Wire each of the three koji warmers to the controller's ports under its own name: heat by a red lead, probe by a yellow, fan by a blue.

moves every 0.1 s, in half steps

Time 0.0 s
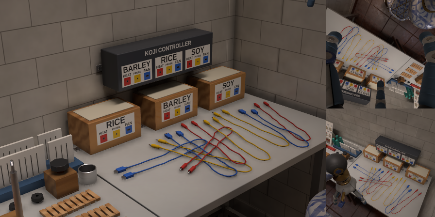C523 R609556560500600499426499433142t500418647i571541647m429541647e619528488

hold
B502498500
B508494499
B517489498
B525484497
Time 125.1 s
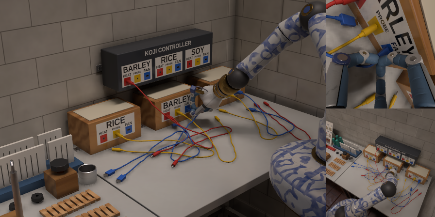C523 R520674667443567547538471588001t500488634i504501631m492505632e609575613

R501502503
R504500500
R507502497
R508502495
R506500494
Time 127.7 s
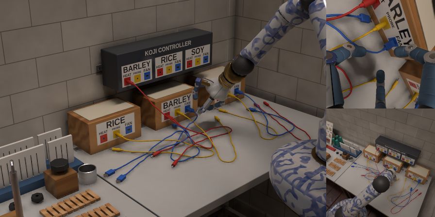C523 R527666658448576540533475591056t500463638i531518638m469518639e605559603

R498472461481494481500t500485509i517510509m484509508
R493478463482494480500t500482503i517510504m484509503
R490480463482494480500t500481501i517510501m483510501
R487482464484494481500t500481500i515509500m484509500
R486486466485494479500
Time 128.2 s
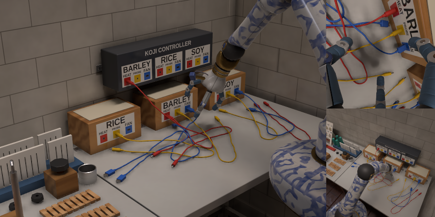C523 R525661648460588524524485596111t500436647i555532647m445531647e586549587

R485488467486494477500
R487492468486494477500
R487494471485494479500
R486496473485494479500
R485498474486494477500
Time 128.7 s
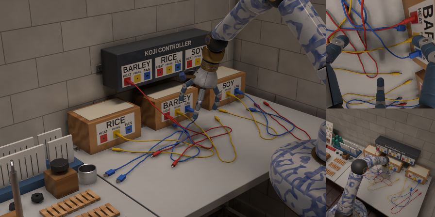C523 R522658639479597509516495599124t500430647i560535647m439535647e573550579

R486500477488494478500
R487504480488492478500
R490506482488492478500
R489508484488492478500
R488510485489492479500
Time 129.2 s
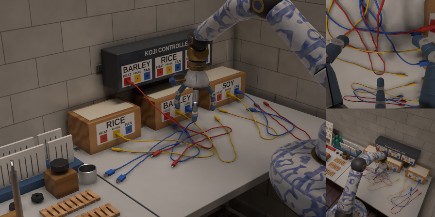C523 R519660634499600497509503600124t500430647i560535647m439535647e564556579

R488512488489494479500
R488512488489494477500
R490514486489492477500
R488514488490492478500
R490512489491492480500
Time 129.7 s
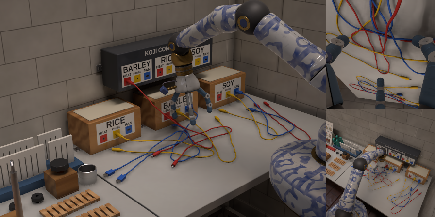C523 R517663630520597488504512599124t500430647i560535647m439535647e555568582

R494510491492494483500
R494508494493496489500
R498504496497498493500
hold
hold
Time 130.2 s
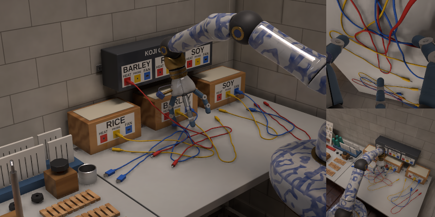C523 R516664629527595485502515599124t500430647i560535647m439535647e551575583

hold
R511502505
R524504508
R530504509
R528504508
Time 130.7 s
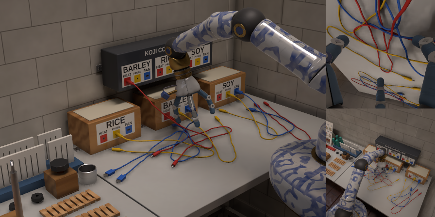C523 R521665630527595485502515599124t500430647i560535647m439535647e553574584

R526506507500498500500
R525508506
R520516503
R513520501
R504514498
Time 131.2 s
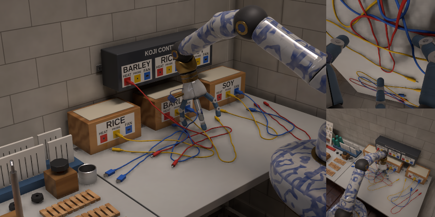C523 R526668631527595485501515599124t500430647i560535647m439535647e554572585

R495506492
R490502489
R489502491
R488502493499500502500
R488502493
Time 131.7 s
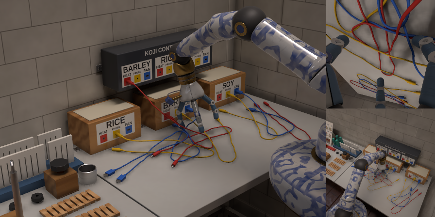C523 R523670629527595485501516599124t500430647i560535647m439535647e553573584

R490506494
R489508495
R489508498
R489508498
R491510499
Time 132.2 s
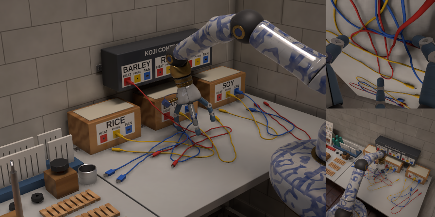C523 R520672628527595485501516599124t500430647i560535647m439535647e552575584

R491510499
R491510499
R491508499
R496506500
hold
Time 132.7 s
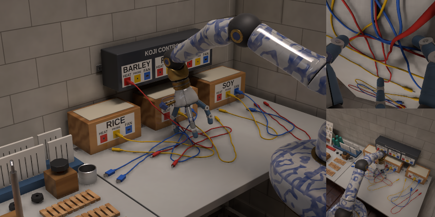C523 R519674628527595485501516599124t500430647i560535647m439535647e551578584

R500500500
hold
R500498500
R504494505
R508488510
R512490512501500498500
R513494513
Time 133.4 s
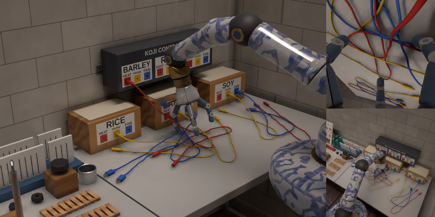C523 R520673629527595485501516599124t500430647i560535647m439535647e551577585

R515496514
R518498513
R516500512
R515500514
R513504513
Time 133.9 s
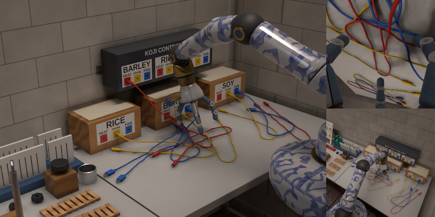C523 R524672633527595485501515599124t500430647i561535647m439535647e553576586

R513508510
R507514504i499500500
R502518501
R494514494
R489510491
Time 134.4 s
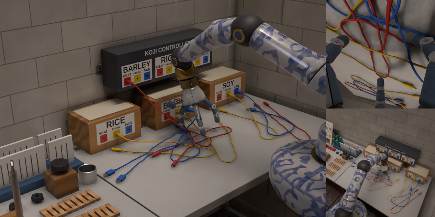C523 R525676634527595485501515599124t500430647i561535647m439535647e553578587

R486504489
R483502489
R483500489
R484500488
R484500488
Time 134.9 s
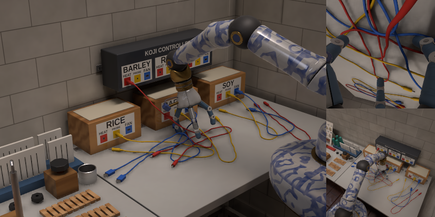C523 R521676632527595485501515599124t500430647i560535647m439535647e551580586

R482500487
R482498487
R486498489
R491500495
hold
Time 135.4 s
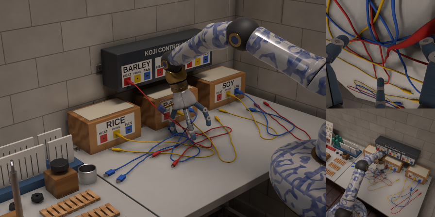C523 R517676629527595485501515599124t500430647i560535647m439535647e550581585

hold
hold
R491500495499504502500
R483500489499506502500
R480500487500506500500
R481500486500506500500
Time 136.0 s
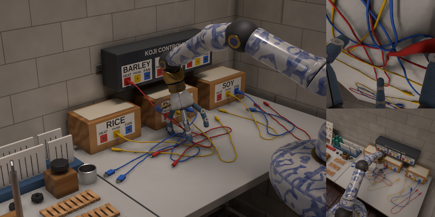C523 R514676627526595484504515599124t500430647i560535647m439535647e549582584

R481500486500508500500i501500500
R481500488499508502500
R482500487499508502500
R482500487500508500500
R481500486500510500500
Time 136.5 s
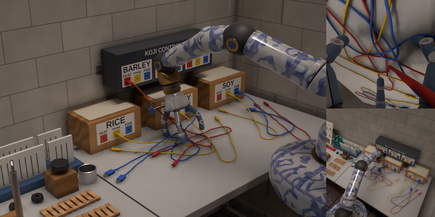C523 R509676623525595482511516598124t500430647i560535647m439535647e547584583

R482500484500510500500
R483500485500510500500i501499499
R483500485500510500500
R484500488499510502500i502499499
R489498491
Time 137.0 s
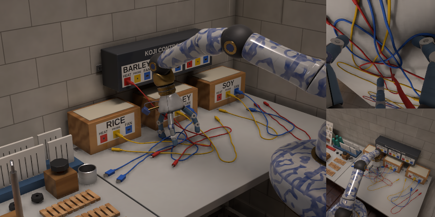C523 R504677619523595480521516597123t500430647i560534646m439535647e546585582

R496498495500504500500i502500500
R498500499
hold
hold
hold
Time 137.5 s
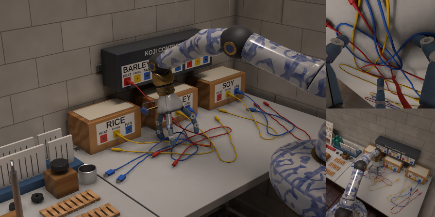C523 R504676619523595479522516596124t500430647i561535646m439535647e545585582

R504498490i499500500
R506498483500498500500
R507498481
R508498484
R508498498498504499500
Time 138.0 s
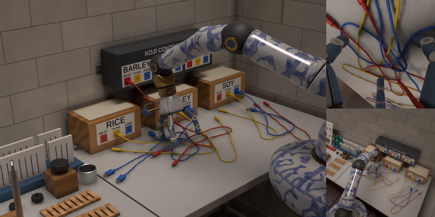C523 R505676615523595480522515596124t500430647i561535646m439535647e546581580

R510492511498508499500
R509484515500510500500
R507478511500508500500
R505476508500508500500
R503474507500510500500
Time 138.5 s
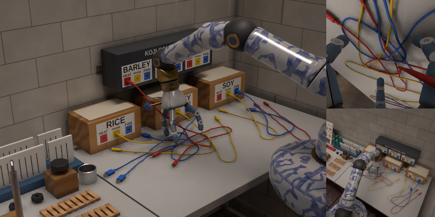C523 R507673618522595478528516595124t500430647i561535646m439535647e547580581

R503472507500510500500
R503474507500510500500t500502499i497498500m503499500
R504480512503514502500t500508499i492495500m507496500
R505482515509520505500t500511499i489494500m510494500
R507482516511522509500t500510500i489494500m510494500
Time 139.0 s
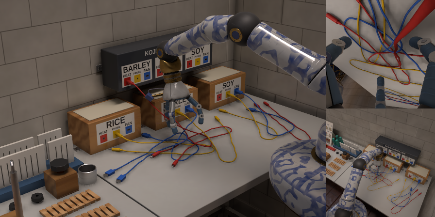C523 R508666621517596478540514590110t500437646i554531646m445531647e550575581

R507482516511522509500t500507500i489494500m510494500
R506484518512522507500t500505500i489494500m511494500
R504486517513522506500t500505500i489494499m511494500
R503490514513520506500t500506500i489494495m511494496
R502492513513520506500t500508500i490494491m510494492
